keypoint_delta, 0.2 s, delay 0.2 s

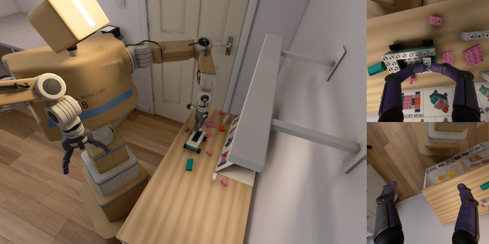R -316 617 423, 0 100 0, 77 0 64, 126, tips 0 -74 146, 0 74 147. L 123 801 773, -1 100 -2, 50 2 86, 6, tips 0 12 130, 0 -10 130. Base. Camera 1660, 3 70 72, 100 -5 0

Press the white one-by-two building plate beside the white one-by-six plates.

R500500500500500500500500500 L510505511498499498507500506t500498499i500502499
